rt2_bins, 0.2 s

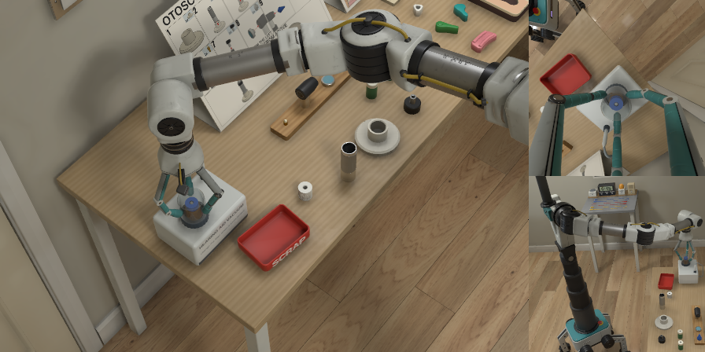R 665 -336 912, 0 0 -100, 95 -32 0, 46, tips 0 -30 198, 24 14 199, -26 16 199. Base. Camera 362 587 2350, 9 -57 -82, -99 -8 -6

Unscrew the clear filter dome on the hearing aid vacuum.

0 128 128 128 128 128 142 193 128 107 134 153 143 139 102 144 139 128 128 128
